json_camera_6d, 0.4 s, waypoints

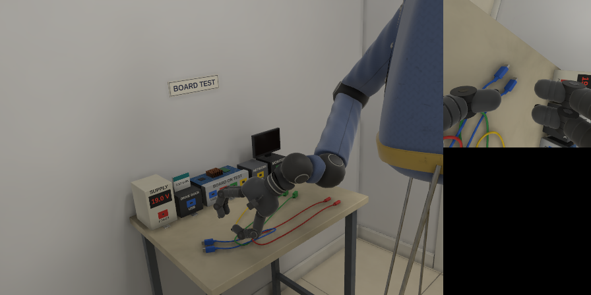R 18 213 944, -64 61 46, -60 -78 20, 33, tips 0 -28 159, 15 27 160, -15 27 160. Base. Camera 585, -10 -95 -29
{"arm": {"position": [0.018, 0.213, 0.944], "rotation": [-0.479, 0.146, -0.866, -0.598, -0.776, 0.200], "gripper": 0.033, "thumb": [0.000, -0.028, 0.159], "index": [0.015, 0.027, 0.160], "middle": [-0.015, 0.027, 0.160]}, "base": [0.000, 0.000, 0.000]}

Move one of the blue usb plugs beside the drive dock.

{"arm": {"position": [0.021, 0.276, 0.972], "rotation": [-0.744, -0.130, -0.655, -0.383, -0.720, 0.578], "gripper": 0.034, "thumb": [0.000, -0.027, 0.159], "index": [0.015, 0.028, 0.160], "middle": [-0.015, 0.027, 0.160]}, "base": [0.000, 0.000, 0.000]}
